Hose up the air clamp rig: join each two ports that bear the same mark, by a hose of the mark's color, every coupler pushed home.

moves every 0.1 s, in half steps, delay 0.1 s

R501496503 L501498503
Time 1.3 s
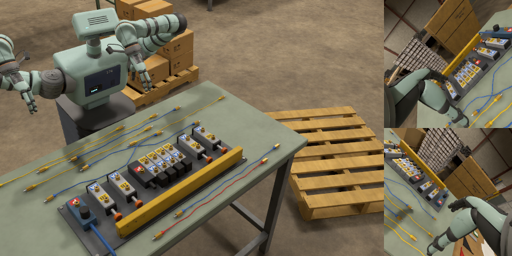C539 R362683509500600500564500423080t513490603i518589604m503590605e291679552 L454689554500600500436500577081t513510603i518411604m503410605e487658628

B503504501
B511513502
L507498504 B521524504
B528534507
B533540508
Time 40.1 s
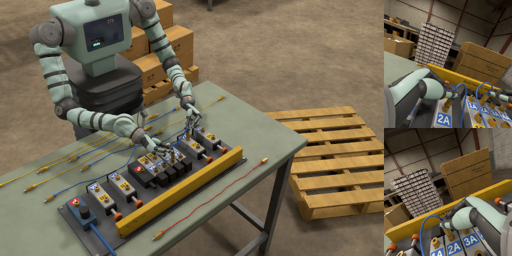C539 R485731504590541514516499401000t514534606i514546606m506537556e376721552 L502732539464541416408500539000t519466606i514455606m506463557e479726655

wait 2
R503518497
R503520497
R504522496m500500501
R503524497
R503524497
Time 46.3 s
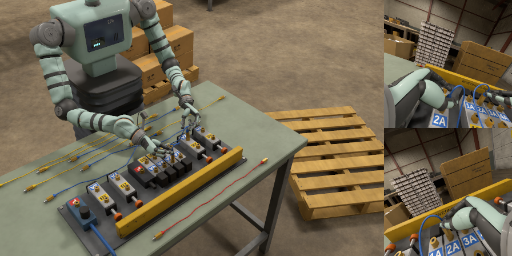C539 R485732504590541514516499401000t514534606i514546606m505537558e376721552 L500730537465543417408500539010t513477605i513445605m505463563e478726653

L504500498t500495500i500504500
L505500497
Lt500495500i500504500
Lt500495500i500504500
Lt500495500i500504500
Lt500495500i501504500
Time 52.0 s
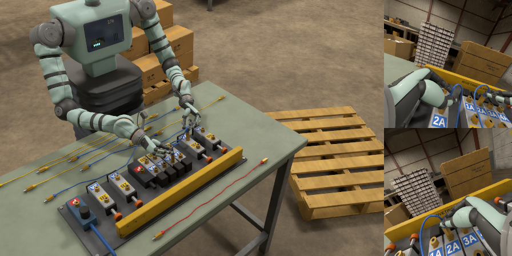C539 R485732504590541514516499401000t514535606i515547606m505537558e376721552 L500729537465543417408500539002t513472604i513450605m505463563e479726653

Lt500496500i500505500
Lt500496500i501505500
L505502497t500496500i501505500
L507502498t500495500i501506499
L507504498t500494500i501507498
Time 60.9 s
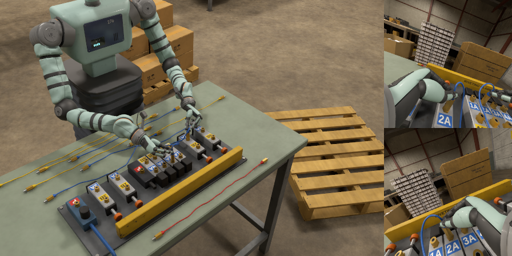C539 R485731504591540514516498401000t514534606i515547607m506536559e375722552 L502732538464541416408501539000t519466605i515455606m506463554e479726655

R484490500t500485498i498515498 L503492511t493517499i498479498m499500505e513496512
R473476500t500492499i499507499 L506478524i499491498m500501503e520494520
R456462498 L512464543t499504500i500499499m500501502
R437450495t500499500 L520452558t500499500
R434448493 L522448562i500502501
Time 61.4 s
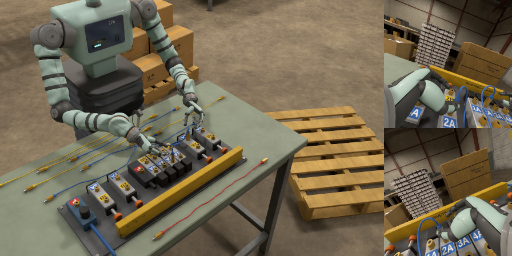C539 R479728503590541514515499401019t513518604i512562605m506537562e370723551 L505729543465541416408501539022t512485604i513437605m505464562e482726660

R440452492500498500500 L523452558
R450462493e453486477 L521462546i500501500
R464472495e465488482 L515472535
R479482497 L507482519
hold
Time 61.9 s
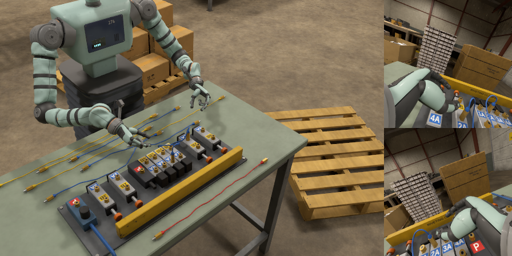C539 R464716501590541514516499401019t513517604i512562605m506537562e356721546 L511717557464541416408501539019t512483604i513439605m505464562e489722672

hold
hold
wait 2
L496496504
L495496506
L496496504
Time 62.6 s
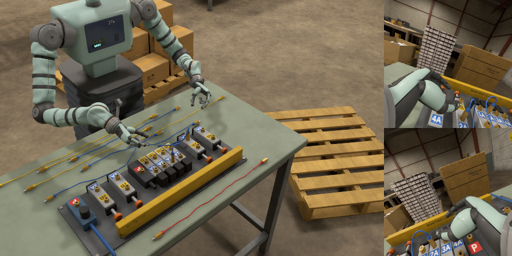C539 R463716500590541514516499401019t513517604i512562605m506537562e355720546 L511716558464541416408501539019t512483604i513439605m505464562e489722673

hold
hold
R493476496495498512500 L507476504511504494500
R490450491489494525500 L517452507522506485500
R486430485484490536500 L526430510531508477500
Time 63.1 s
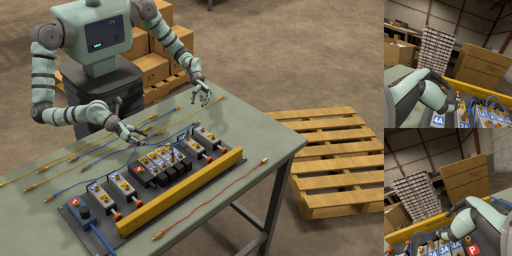C539 R462712500587547514517497402019t513517604i512562605m506537562e355719544 L512713559465547419409502541019t512483604i513439605m505464562e492720673

R482416481480486544500 L532414509538510472500
R479408481477486547500 L535408509544510469500
R479406481477486550500 L533406511545512468500
R481406483477486550500 L533404511544512469500
R481406483477486550500 L533406511544510469500
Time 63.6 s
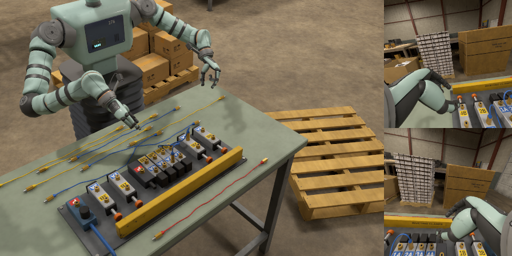C539 R457690494558581510533489406019t513517604i512562605m506537562e358695524 L522691562476581447415509552019t512483604i513439605m505464562e513695665

R481408483477486550500 L533406511545510468500
R482408481477486550500 L533406511544512469500
R482408481477486550500 L532406509544512469500
R482410484477486550500 L532408509545510468500
R482410484476486548500 L532410509545510468500
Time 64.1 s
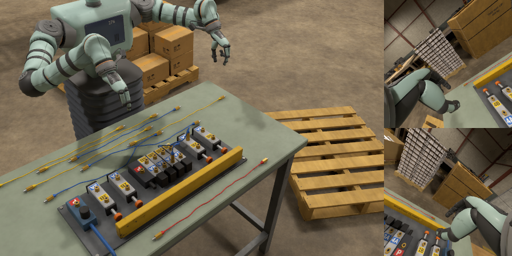C539 R451666488513599495551489415019t513517604i512562605m506537562e368666516 L532666565501599488424508564019t512483604i513439605m505464562e521665652

R482412484476486548500 L529412510542512468500
R482418487479486545500 L526418510539510471500
R485426490480488541500 L525426508537508474500
R487440491484492534500 L520440507528508477500
R490456494487494523500 L513456506520506483500
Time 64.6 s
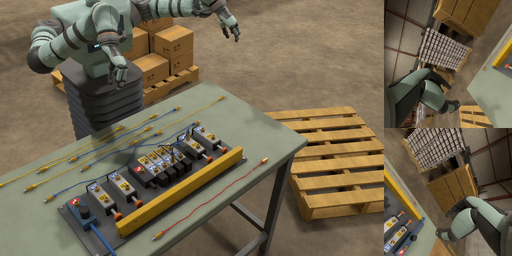C539 R445644483473593475564498423019t513517604i512562605m506537562e379645518 L541644568528593524432501573019t512483604i513439605m505464562e516643639

R496476499492496512500 L506474505511502491500
hold
R497498503
R497498503500500500500
B501499500
B506493500
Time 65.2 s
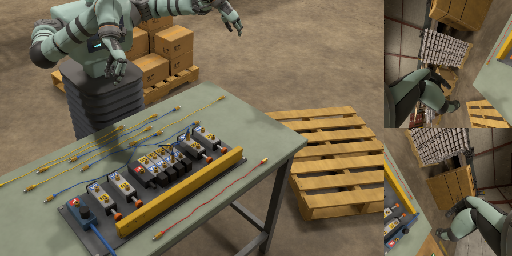C539 R444640482466589470566500425019t513517604i512562605m506537562e382640520 L543640569533589530433500574019t512483604i513439605m505464562e513639636

B516484500
B522479500
B521480500
B512488500
hold
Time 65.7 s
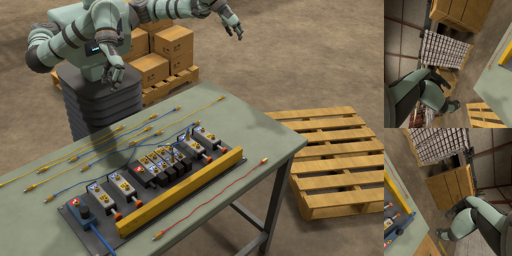C539 R444641470466589470566500425019t513517604i512562605m506537562e382641509 L542641557533589530433500575019t512483604i513439605m505464562e512639624

hold
hold
hold
hold
hold
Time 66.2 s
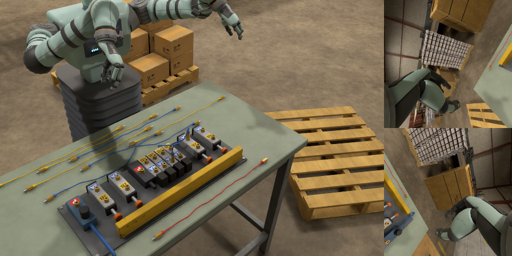C539 R444638472466589469566499425019t513517604i512562605m506537562e381640507 L543639560533590529433501574019t512483604i513439605m505464562e513639625

R496506483
hold
hold
L497494516
R499498510 L499500510
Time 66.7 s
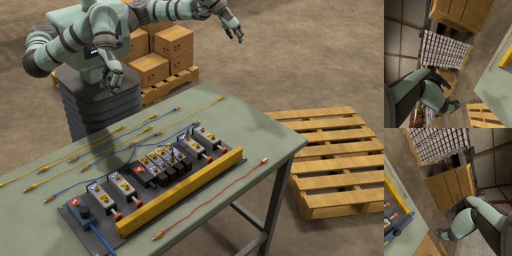C539 R443640468466589470566500425019t513517604i512562605m506537562e381640507 L542640556533589530433500574019t512483604i513439605m505464562e513639624

R500510500e503510500 L500510500e500510494
R501522496e500516497 L500520494e501516496
R498528496e501524496 L498528496e504524498
R499532499e500530494 L499530499e506530500
R499538504e501538493 L499538504500500500500e507538498
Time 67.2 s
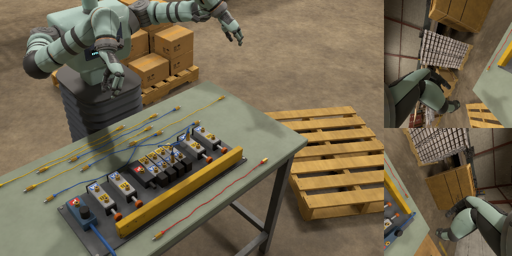C539 R444645469466589470566500425019t513517604i512562605m506537562e381644507 L543645556533589530433500574019t512483604i513439605m505464562e514642624

R498540506500500500500e498538490 L498542506e510540501
R499544504e498538490 L499544504e508538499
R499540501e500536492 L499540501e510538498
R499536501e502536491 L497536500e507536495
R499530501e501530493 L497528500e507528498
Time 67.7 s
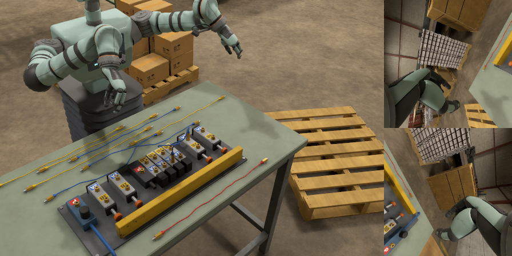C539 R444658469466589470566500425019t513517604i512562605m506537562e379654504 L543658556533589530433499574019t512483604i513439605m505464562e516653625

R497526503e501526493 L497526503e507528498
R497530503e502532491 L499532504501500501500e508532497
R497538503e504538490 L497538503e510538495
R499534501501500501500e502534491 L499534501e510534498
R499534501e502532491 L499534501e510534498
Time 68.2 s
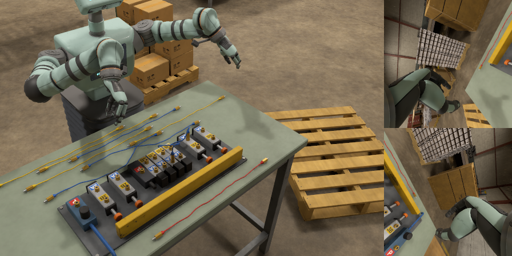C539 R444668468466589470566500425019t513517604i512562605m506537562e378663501 L543668556533589531433499575019t512483604i513439605m505464562e519662626

R499532501e502532491 L497532503e511534497
R497534503e501536490 L499534501e511536497
R497540503e501540487 L499540501e511538497
R499542501e501538487 L499542501e513538498
R499542501e502538489 L499542501e514542496
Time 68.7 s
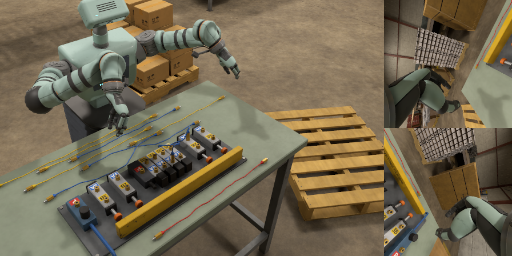C539 R444679468466589471566501425019t513517604i512562605m506537562e378672498 L543679556533589531433499575019t512483604i513439605m505464562e522671626

R499536501e502536489 L497536503e511536497
R497528503e504530490 L497528503e508530497
R496526504e504528490 L497524503e510528495
R497524503e505526491 L497524503e505526494
R499526501e505528491 L499528501e507528495
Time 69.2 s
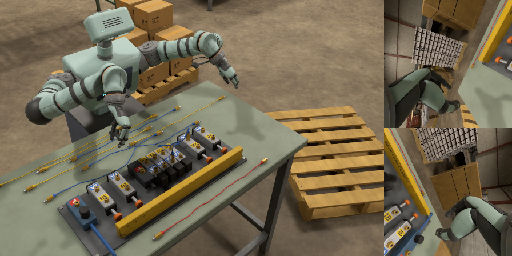C539 R444690468466589471566501425019t513517604i512562605m506537562e377681496 L543690556533589531433499575019t512483604i513439605m505464562e525679627

R500532503e504534490 L499534501e510534495
R500532503e504532490 L499532501e508532494
R499532501e502532491 L497530503e510532495
R497534503e501534490 L496534504e510534495
R496530504e502532491 L497532503e508532497
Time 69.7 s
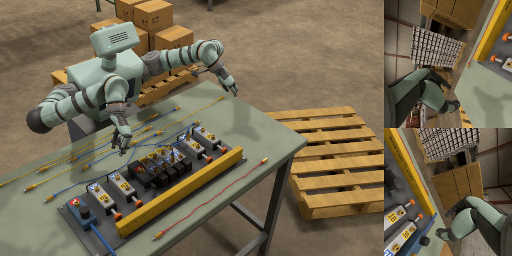C539 R445699468466589471566501425019t513517604i512562605m506537562e376689493 L543699556533589531433499575019t512483604i513439605m505464562e528687627

R496532504e504536490 L497532503e508534494
R497532503e504536490 L497530503e510536495
R497526503e501528493 L497524503e505528497
R496518504499500499500e504526496 L495518506e504526496
R495508506e505522497 L495510506499500499500e502522494
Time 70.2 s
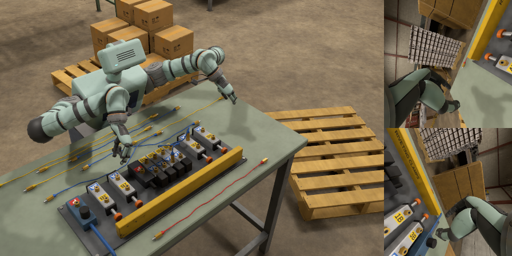C539 R444709468466589471566501425019t513517604i512562605m506537562e375697491 L543709556533589531433499575019t512483604i513439605m505464562e530695628

R495498506e503506500 L496498504e499506499
Re501498501
L495496506
hold
R501502499
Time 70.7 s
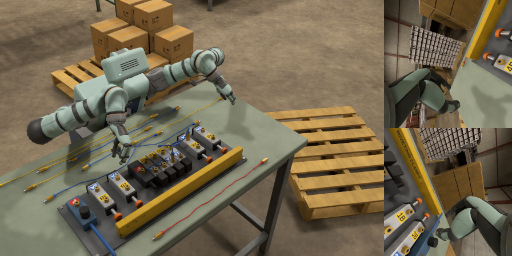C539 R443709469466589470566500425019t513517604i512562605m506537562e374698492 L542709557533589530433500575019t512483604i513439605m505464562e529697628

hold
R508506491499500499500 L509506490499500499500
R521514476496500496500 L521514476497500497500
R540526458494500495500 L539528457496500496500
R556538440494500495500 L553538440493500493500
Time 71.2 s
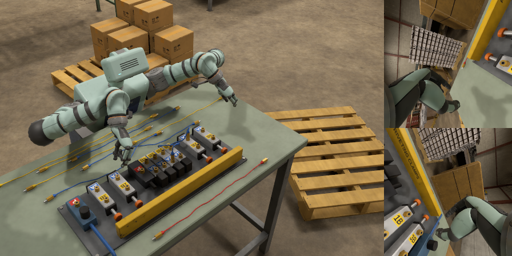C539 R446711466467589469566498425019t513517604i512562605m506537562e376700491 L545711554534589529433501575019t512483604i513439605m505464562e530699626

R564544431491500492500 L561544431491500492500
R565546427490500491500 L564546428490500491500
R564544428490500491500 L564544428491500489500
R565544430490498491500 L564544428491500489500
R564548428491498492500 L562548430491500492500
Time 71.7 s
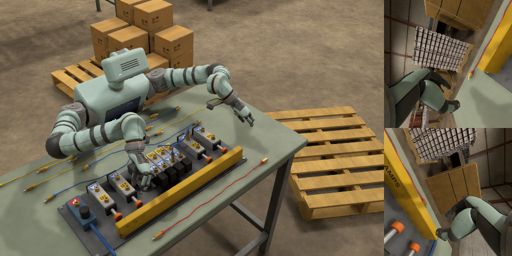C539 R463723447473589463565489425019t513517604i512562605m506537562e390711487 L562723535539589523433510574019t512483604i513439605m505464562e532710612

R562554430 L561556431494502495500
R552562445501500501500 L550564443501502499500
R536570462509498508500 L535570461510500506500
R520566478512498513500 L520564478513500512500
R511554488512500513500 L511552488513502512500
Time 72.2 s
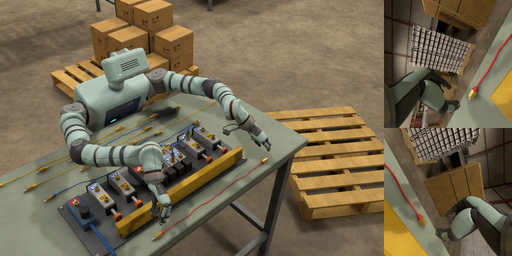C539 R479740430472589464566490425019t513517604i512562605m506537562e408721490 L577740518539589524433510573019t512483604i513439605m505464562e526720595

R505532497509500508500 L503534497509502508500
R500512503 L497512503503500503500
L496500504
L495498503500500500500
hold
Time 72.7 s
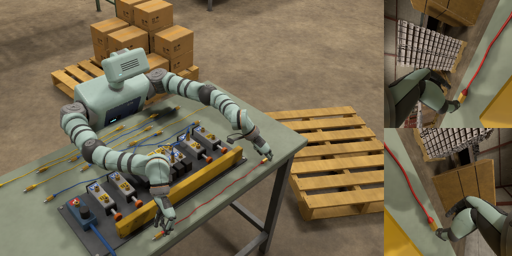C539 R481748428466589470566500425019t513517604i512562605m506537562e416723494 L579748516534589530433500574019t512483604i513439605m505464562e522722588

hold
hold
hold
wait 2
R495498506 L496498507
R493498507 L495498509
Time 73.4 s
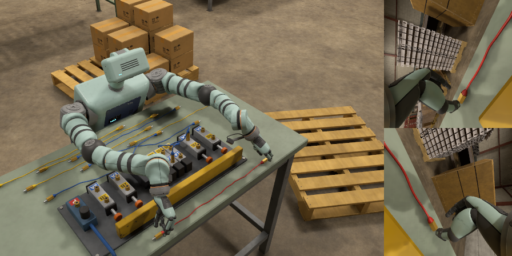C539 R481748428467589470566500425019t513517604i512562605m506537562e416723494 L579748516533589530433500574019t512483604i513439605m505464562e522722588

hold
L496496504
hold
Ri500501500 Lt501501500
R496510507t500505500i500497500 L495510506t501496500i500504500
